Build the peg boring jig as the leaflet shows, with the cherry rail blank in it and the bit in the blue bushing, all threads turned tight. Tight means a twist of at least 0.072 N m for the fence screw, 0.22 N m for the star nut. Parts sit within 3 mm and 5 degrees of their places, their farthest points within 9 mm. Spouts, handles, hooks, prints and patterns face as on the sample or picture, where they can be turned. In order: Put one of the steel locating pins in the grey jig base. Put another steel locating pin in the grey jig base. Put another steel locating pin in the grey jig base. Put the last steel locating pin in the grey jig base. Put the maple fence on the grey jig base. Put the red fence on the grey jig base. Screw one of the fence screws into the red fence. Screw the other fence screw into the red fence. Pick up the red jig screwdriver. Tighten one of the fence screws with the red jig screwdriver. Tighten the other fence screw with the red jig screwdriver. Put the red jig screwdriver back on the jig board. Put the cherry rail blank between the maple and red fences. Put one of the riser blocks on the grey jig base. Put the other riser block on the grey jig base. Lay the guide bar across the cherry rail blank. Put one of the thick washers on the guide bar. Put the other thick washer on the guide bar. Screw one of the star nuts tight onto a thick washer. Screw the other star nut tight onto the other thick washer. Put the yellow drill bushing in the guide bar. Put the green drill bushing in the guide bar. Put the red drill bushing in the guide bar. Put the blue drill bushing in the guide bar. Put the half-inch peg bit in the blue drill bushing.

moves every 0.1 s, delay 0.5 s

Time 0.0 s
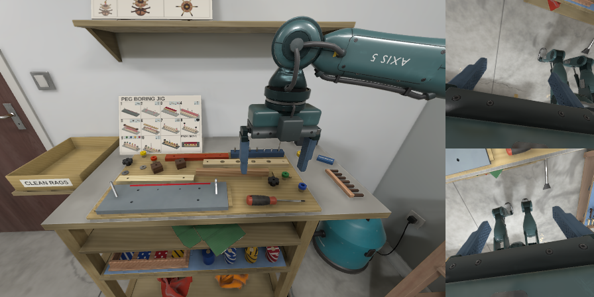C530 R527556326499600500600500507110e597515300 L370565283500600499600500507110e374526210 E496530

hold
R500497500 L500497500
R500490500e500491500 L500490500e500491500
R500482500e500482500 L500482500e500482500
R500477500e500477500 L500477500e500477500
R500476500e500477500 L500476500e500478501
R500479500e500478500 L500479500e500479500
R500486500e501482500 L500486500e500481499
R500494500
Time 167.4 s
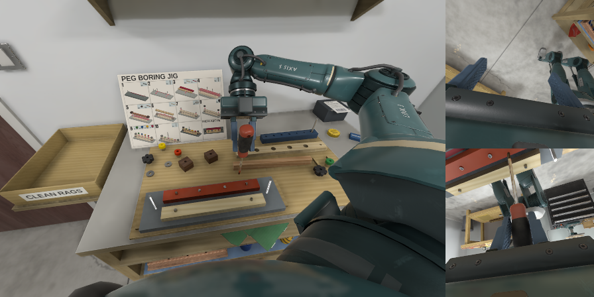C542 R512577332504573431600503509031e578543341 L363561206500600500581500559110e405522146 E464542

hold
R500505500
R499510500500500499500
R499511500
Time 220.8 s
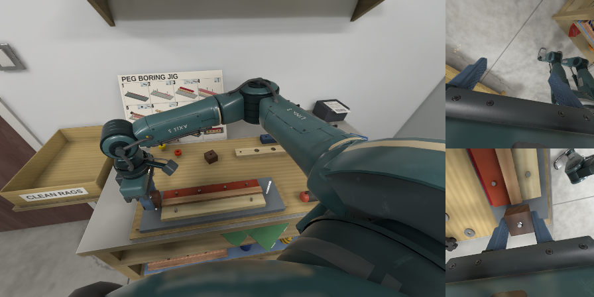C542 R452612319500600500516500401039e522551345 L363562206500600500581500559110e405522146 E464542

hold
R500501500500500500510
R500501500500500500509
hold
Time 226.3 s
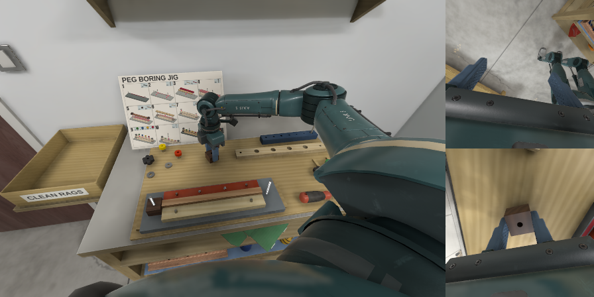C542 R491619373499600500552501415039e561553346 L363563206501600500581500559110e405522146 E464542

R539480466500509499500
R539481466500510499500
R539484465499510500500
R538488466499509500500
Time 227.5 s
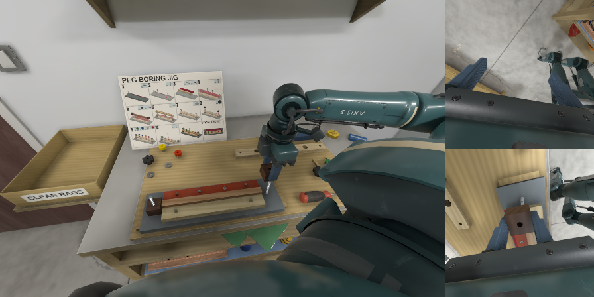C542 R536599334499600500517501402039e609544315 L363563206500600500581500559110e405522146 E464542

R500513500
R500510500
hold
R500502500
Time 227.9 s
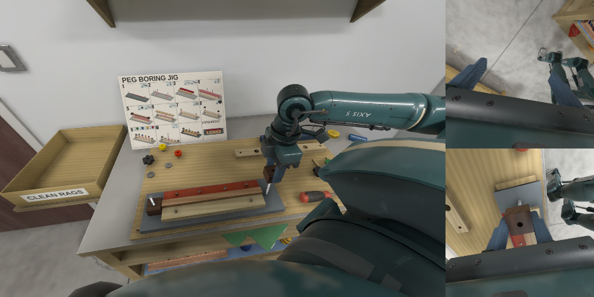C542 R537600333499600500516500401039e610544314 L363563206500600500581500559110e405522146 E464542

hold
hold
R500508500
R500516500
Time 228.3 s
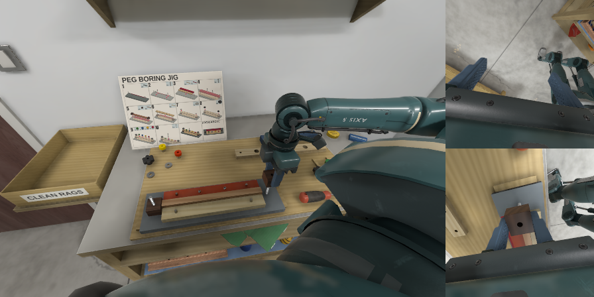C542 R537605333499600500516500401039e610544314 L363563206500600500581500559110e405522146 E464542

R500521500
R500521500
R500522500
R500521500
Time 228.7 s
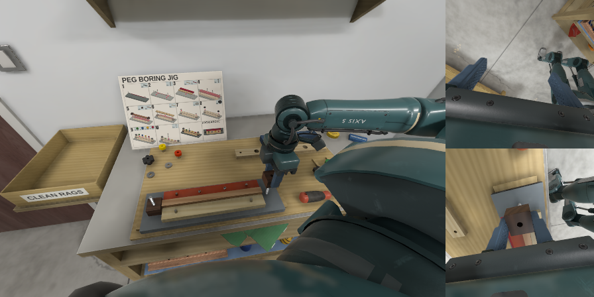C542 R537605333499600500516500401039e610544314 L363563206500600500581500559110e405522146 E464542

R500516500
R500511500
hold
hold
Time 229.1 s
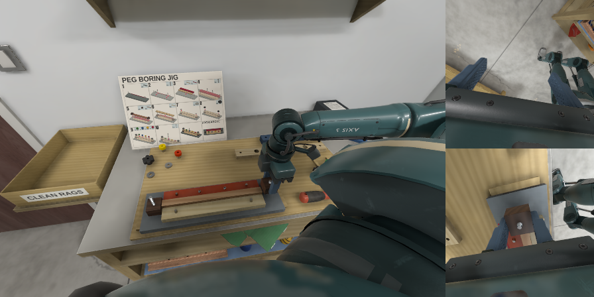C542 R537614333500600500516500401039e609544315 L363563206500600500581500559110e405522146 E464542

hold
hold
R500501500500500500510
R500501500500500500509
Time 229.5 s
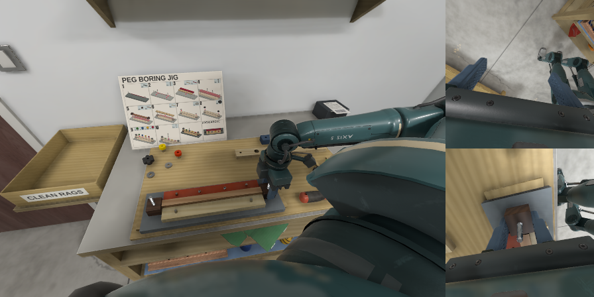C542 R537620333499600500516500401040e608545317 L363563206500600500581500559110e405522146 E464542

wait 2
R500497500
R500488500
R500478500
R500472500
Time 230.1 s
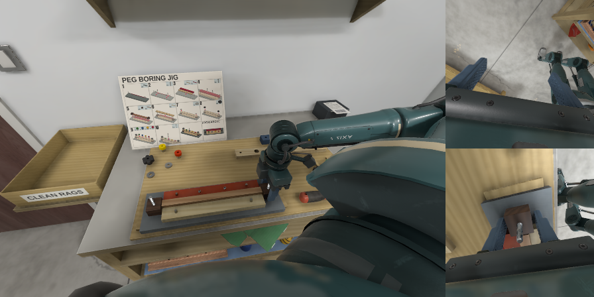C542 R537620333499600500516500401049e607545317 L363563206500600500581500559110e405522146 E464542

R501469502
R506470512e505500494
R512474525500501500508e505501494
R518486538e503501496
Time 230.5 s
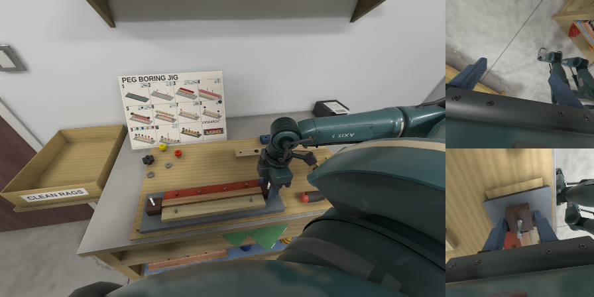C542 R537617333499600500516500401048e608545316 L363563206500600500581500559110e405522146 E464542

R522498546500501500500e501500500
R523506549e498500504
R523509550501501500500e495501507
R523511549
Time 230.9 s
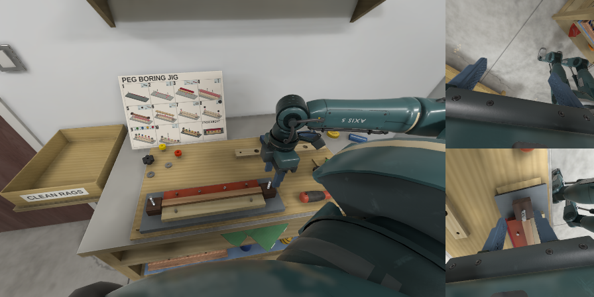C542 R538604336499600500516500401048e610544314 L363563206500600500581500559110e405522146 E464542

R524511549500501499500
R523510550
R522510549501501500500
R519509540
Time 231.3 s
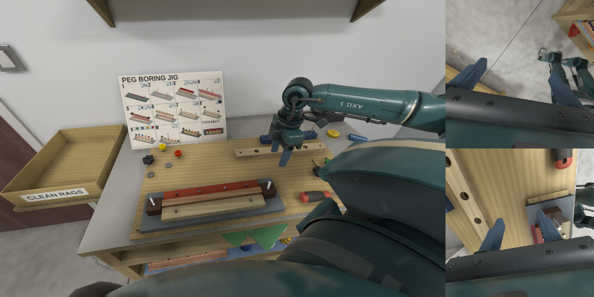C542 R547603355499600500515500401056e610544313 L363563206501600500581500559110e405522146 E464542

R514507529
R507504516
hold
hold
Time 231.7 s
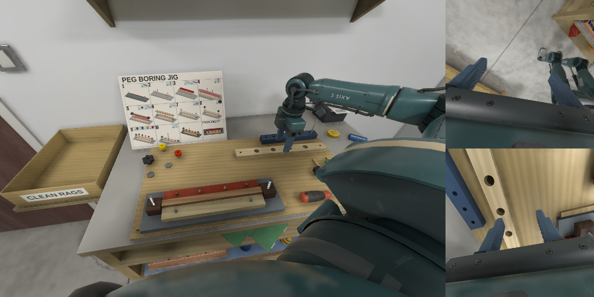C542 R557607376499600499513500401056e606545318 L363563206500600500581500559110e405522146 E464542

hold
R500512500
R500525500
R500531500
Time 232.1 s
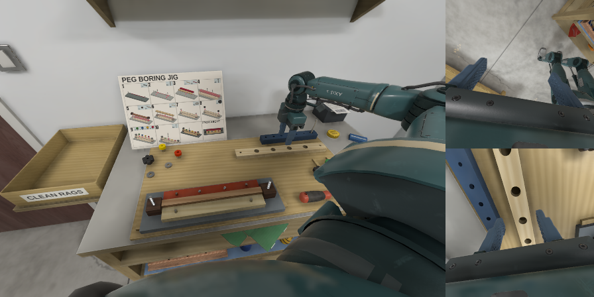C542 R562610387498600500513500401056e602546323 L363563206500600500581500559110e405522146 E464542

R500529500
R500526500
R500521500
R500512500
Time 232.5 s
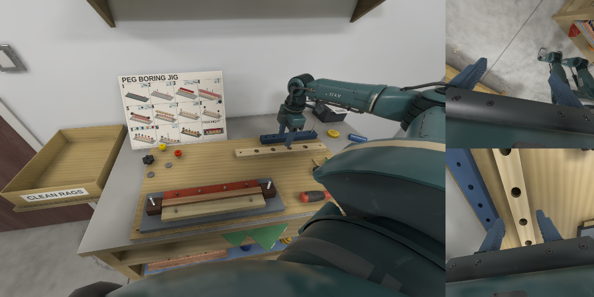C542 R562613387499600501513501401056e602546323 L363563206500600500581500559110e405522146 E464542

hold
hold
R500499500500501500460
R500499500500501500460
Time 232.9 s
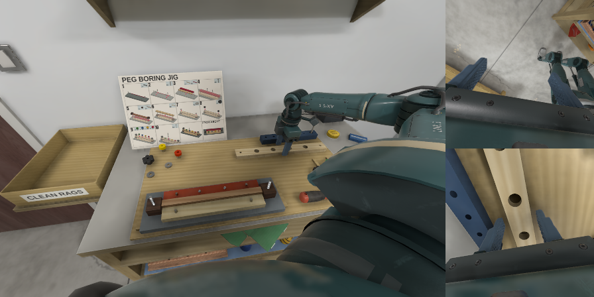C542 R562625387499600500513501401056e600548325 L363563206500600500581500559110e405522146 E464542

R500500500500500500460
R500500500500499500460
R500500500500500500460
hold
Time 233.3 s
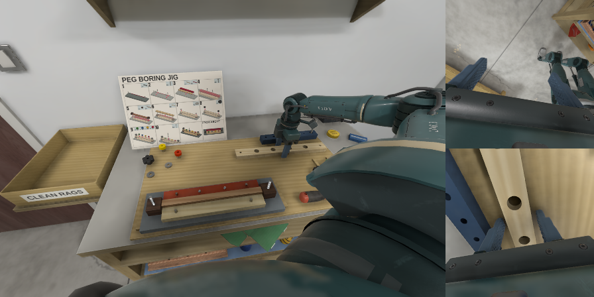C542 R562627387499600501513501401056e600548326 L363563206500600500581500559110e405522146 E464542

hold
hold
R495489496
R489478490
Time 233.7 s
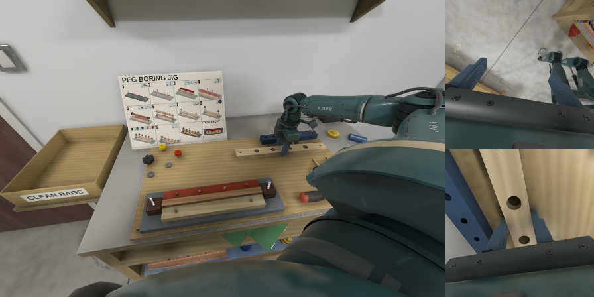C542 R562626387499600501512501401040e600548326 L363563206500600500581500559110e405522146 E464542

R477475479
R466479469500499500500
R460482465
R459482464
R459483464
R459483464500499500500e492497509
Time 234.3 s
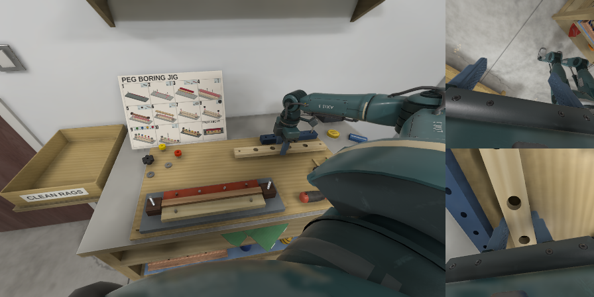C542 R559622385499600501512501401040e601547324 L363563206500600500581500559110e405522146 E464542

R459483464e488496512 Le502496499
R459483464
R459484464499499501500
R459484464
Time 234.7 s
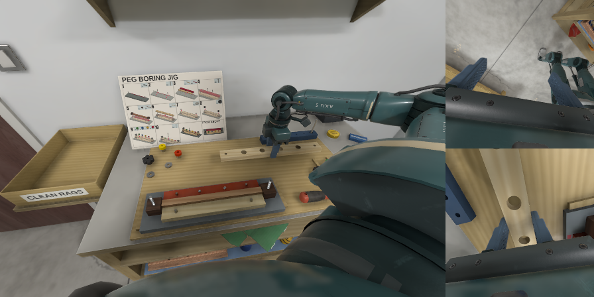C542 R544614371499600501513501401040e602547323 L363563206500600500581500559110e405522146 E464542

R459487463499499500500
R458489463500499500500e465497524
R458493463e460496524 Le499503500
R459496464e456498522
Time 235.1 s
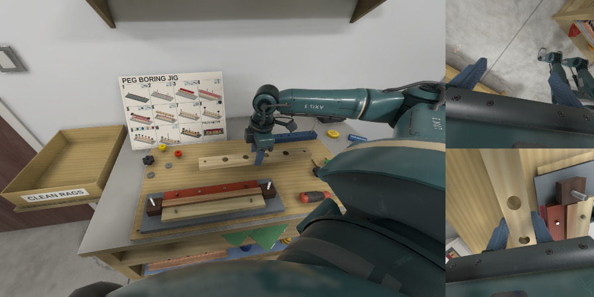C542 R527608355500600501514501401040e597546328 L363563206500600500581500559110e405522146 E464542

R466499469e459502517
R475499477e469499512
R487500488e483501505
Re496499502
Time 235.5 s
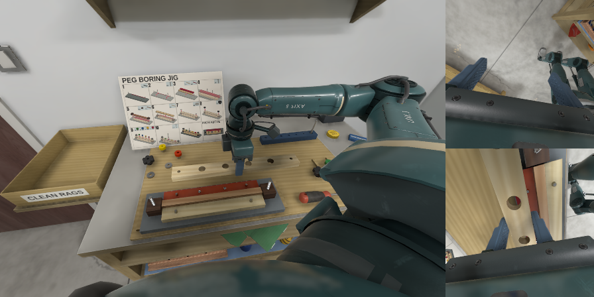C542 R510602340500600501515501401040e585546337 L363563206501600500581500559110e405522146 E464542

hold
R500500500500499500500
hold
R500500500
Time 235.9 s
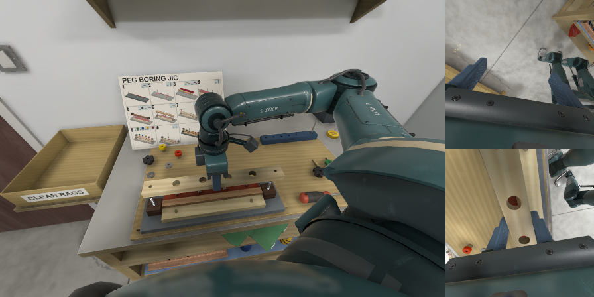C542 R496601327500600501515501401040e568545345 L363563206500600500581500559110e405522146 E464542

R501507500
R501514500
R500515500
R500511500
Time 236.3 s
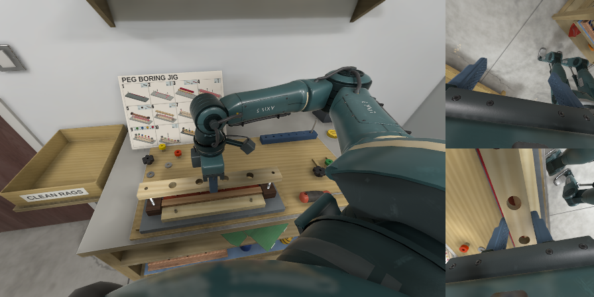C542 R494601326499600501516501401040e567545345 L363563206500600500581500559110e405522146 E464542

R500505500
hold
hold
R500506500
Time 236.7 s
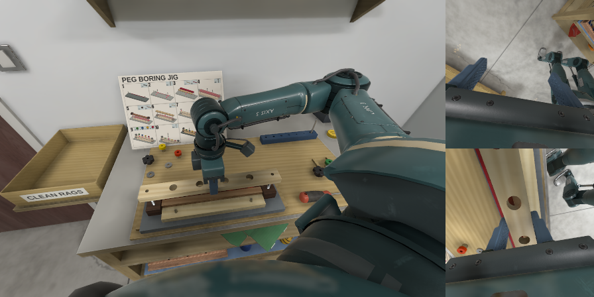C542 R494604326499600501516501401040e567546345 L363563206500600500581500559110e405522146 E464542

R500513500
R500516500
R499514500
R499511499
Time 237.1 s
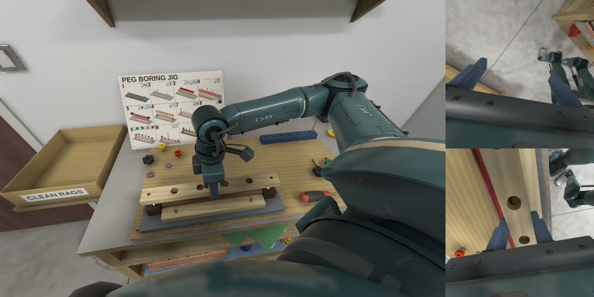C542 R494607326500600501516501401040e567548345 L363563206500600500581500559110e405522146 E464542

R500507499
R500503500
R500501500
hold
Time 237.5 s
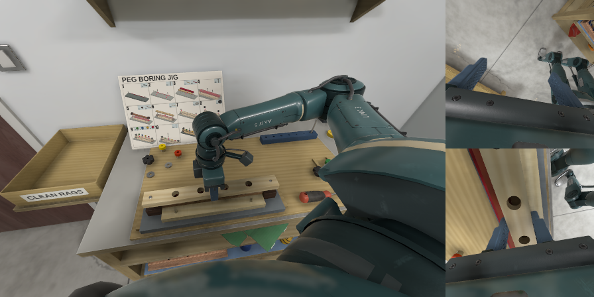C542 R494611326500600501516501401040e567550345 L363563206500600500581500559110e405522146 E464542

hold
R500500500
R500500500500500500510
R500500500500500500509
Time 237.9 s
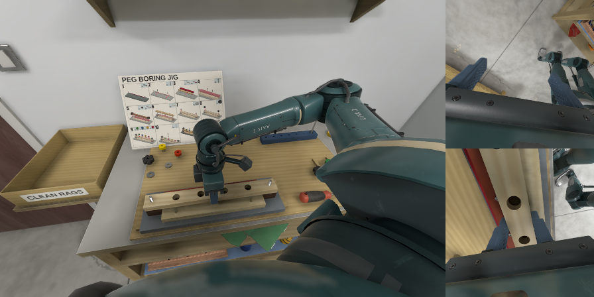C542 R494615326499600501516501401040e566551345 L363563206500600500581500559110e405522146 E464542

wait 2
R500498500
R498487501
R493476503
R477478511
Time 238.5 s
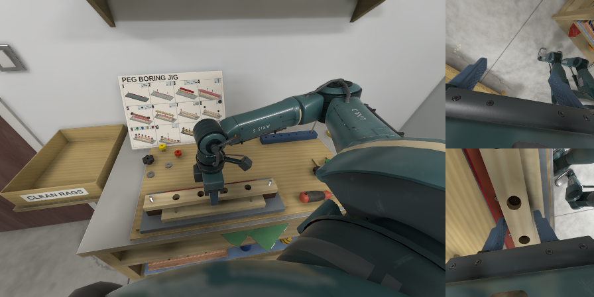C542 R494615326499600501516501401049e566551345 L363563206500600500581500559110e405522146 E464542

R461486519500500500496
R451494523
R449499524
R449502524e453499502
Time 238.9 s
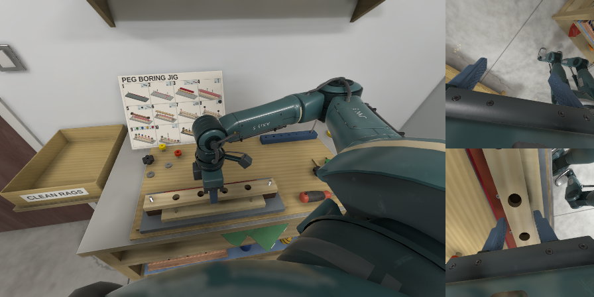C542 R494611326499600501516501401049e566550345 L363563206500600500581500559110e405522146 E464542

R449505524e453498499
R449509524e452503495 Le500498500
R450512524
R451516524
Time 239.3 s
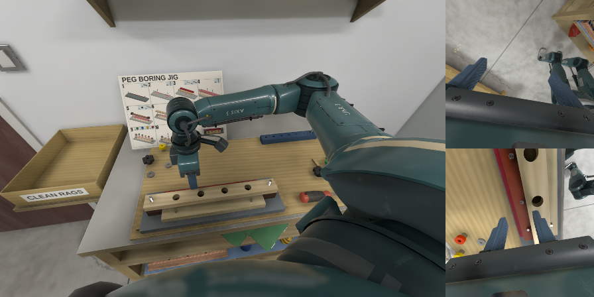C542 R477606334500600500516500401045e554548348 L363563206500600500581500559110e405522146 E464542

R453519523
R461516519
R472512514
R485507509
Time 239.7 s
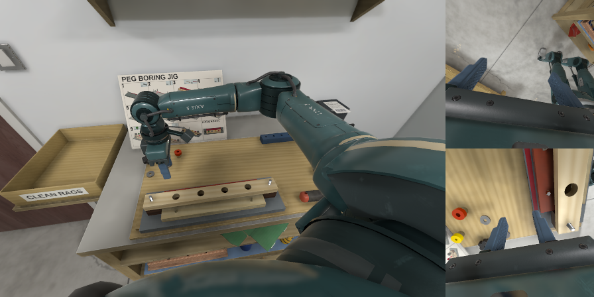C542 R456608344500600500516500401045e533549347 L363563206500600500581500559110e405523146 E464542

hold
hold
hold
R500506501500506500500 Le499506501
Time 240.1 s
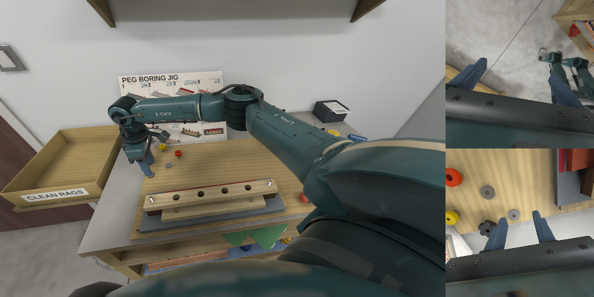C542 R438614352500600500516500401045e514553341 L363563206500600500581500559110e405522146 E464542

R499513502500513500500
R499518503500516500500
R499518503500516500500
R500519502500512500500
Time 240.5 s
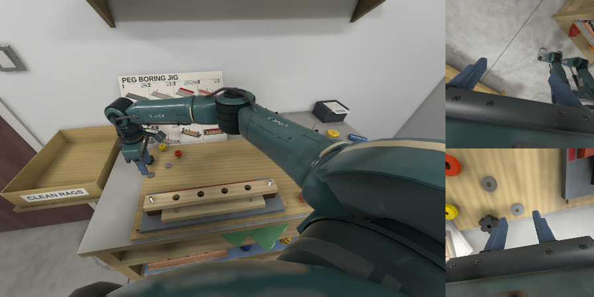C542 R435615354499600500516501401045e509554339 L363563206500600500581500559110e405522146 E464542

R500517501500506500500
R500511501
R500504501
hold
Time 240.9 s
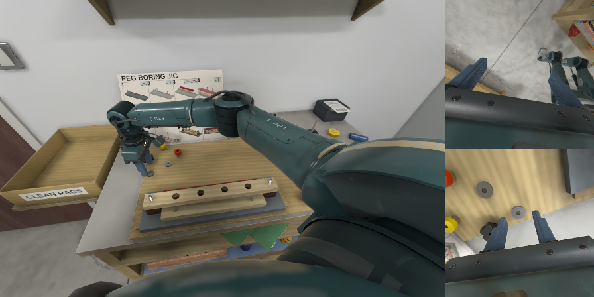C542 R435619355499600500498500400045e508555338 L363561206500600500581500559110e405522146 E464542

R500500500500500500460
R500500500500500500460
R500500500500500500460
hold
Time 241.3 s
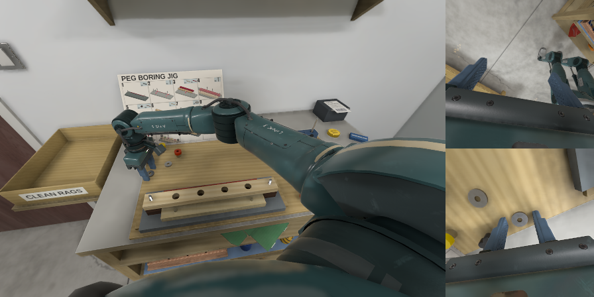C542 R435625355499600500490500401045e507558337 L363561206500600500581500559110e405522146 E464542

hold
hold
hold
hold
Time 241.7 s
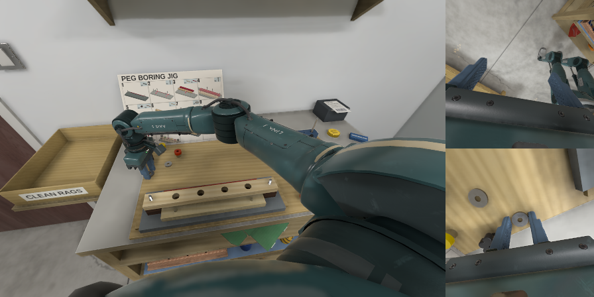C542 R435625355499600500490500401028e507559337 L363561206500600500581500559110e405522146 E464542

R502487496500498500500
R505473490500496500500
R510465478500494500500
R516467465500492500500
R519468458500491500500
R521469456500492499500
R521474453499492499500
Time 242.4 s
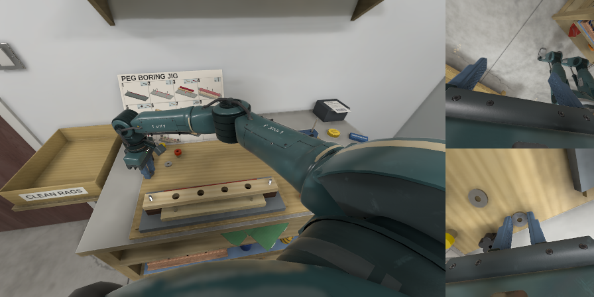C542 R435624355499600500491500400026e508558337 L363561206500600500581500559110e405522146 E464542

R521479453499491499500
R519488460499492499500
R514495469500495500500
R508500482
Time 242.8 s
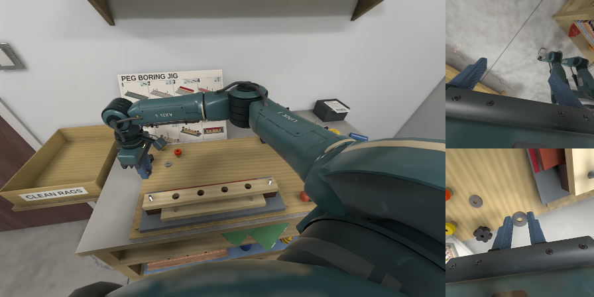C542 R441610342499600501502501400026e517551343 L363561206501600500581500559110e405522146 E464542

R503500493499499500500
hold
hold
R499507500
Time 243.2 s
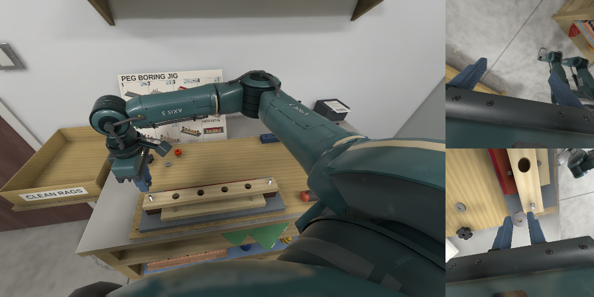C542 R450601323499600501514501401026e522547345 L363561206500600500581500559110e405522146 E464542

R500513500
R500514500
R500510501
hold
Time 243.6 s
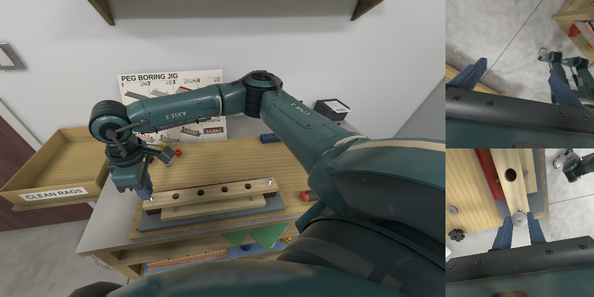C542 R452601319499600500516500401026e522547345 L363561206500600500581500559110e405522146 E464542

R500502500
hold
hold
R500504500
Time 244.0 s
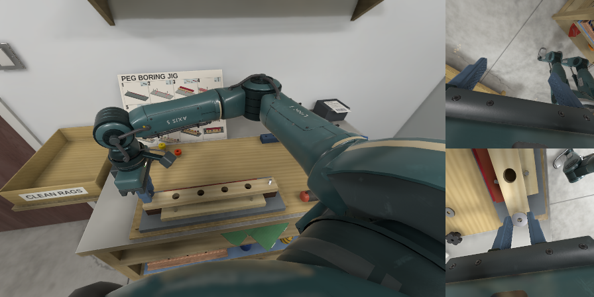C542 R452605319499600500516500401026e522549345 L363561206500600500581500559110e405522146 E464542

R500508500
R500508500
R499506500
hold
R500501500
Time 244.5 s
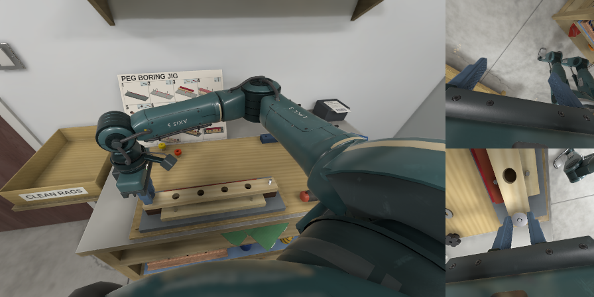C542 R452606319499600500516500401026e522550345 L363561206500600500581500559110e405522146 E464542

hold
hold
R500501500500500500510
hold
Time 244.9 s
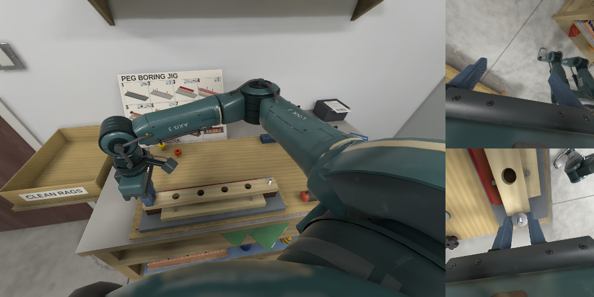C542 R452609319499600500516500401026e522551345 L363561206500600500581500559110e405522146 E464542

hold
hold
R500495500
R500483500
R499476511
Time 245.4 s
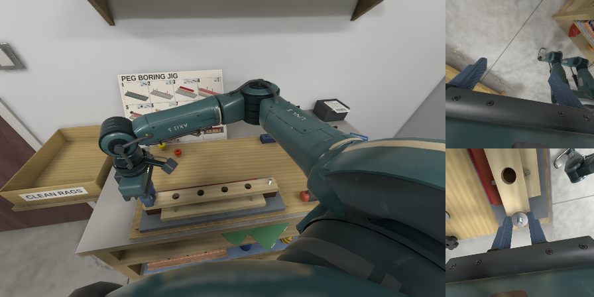C542 R452609319499600500516500401032e522551345 L363561206500600500581500559110e405522146 E464542

R498479529
R497491544500500499508
R497504550
R497514551
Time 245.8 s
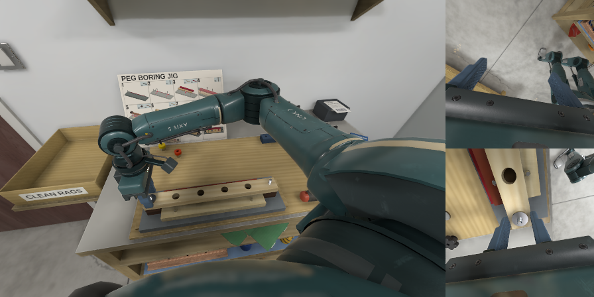C542 R452608319500600500516500401036e522551345 L363561206500600500581500559110e405522146 E464542

R497519550
R496520550
R496521550
R497519544
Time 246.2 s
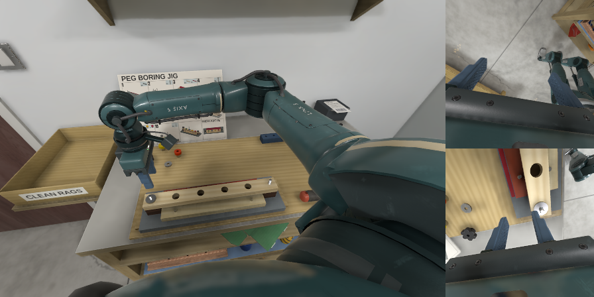C542 R451601332500600500516500401044e524547345 L363561206500600500581500559110e405522146 E464542

R497515534
R498509522
R499504510
hold
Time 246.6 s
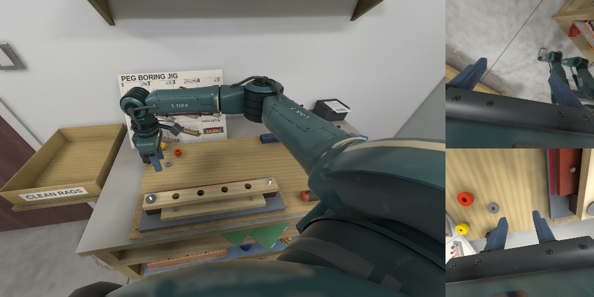C542 R449609353500600500516500401044e524550345 L363561206500600500581500559110e405522146 E464542

hold
hold
R500512501
R500524502
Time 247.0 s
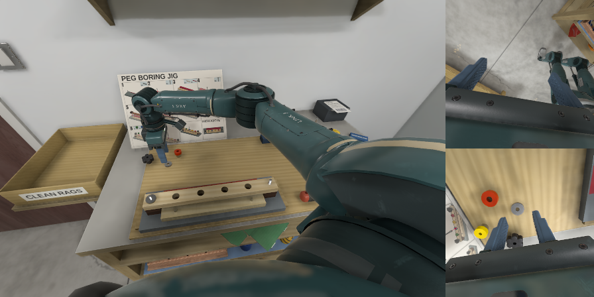C542 R448614366500600500516500401044e520553344 L363561206500600500581500559110e405522146 E464542

R501529501
R500523500
R500513500
hold
R500500500
